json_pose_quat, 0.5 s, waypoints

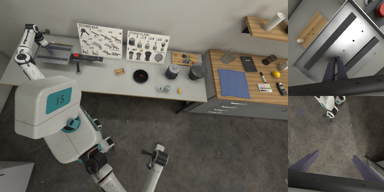R 329 -430 253, 0 0 -100, 90 43 0, 128. L 170 814 145, 0 0 -100, 15 -99 0, 9. Base. Camera 234 -269 1218, 31 20 -93, 77 -63 12
{"right": {"position": [0.329, -0.430, 0.253], "rotation": [0.000, 0.534, 0.845, 0.000], "gripper": 0.128}, "left": {"position": [0.170, 0.814, 0.145], "rotation": [0.001, 0.997, 0.077, -0.002], "gripper": 0.009}, "base": [0.000, 0.000, 0.000]}

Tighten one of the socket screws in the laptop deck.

{"left": {"position": [0.170, 0.815, 0.145], "rotation": [0.003, 0.894, -0.447, -0.001], "gripper": 0.000}}
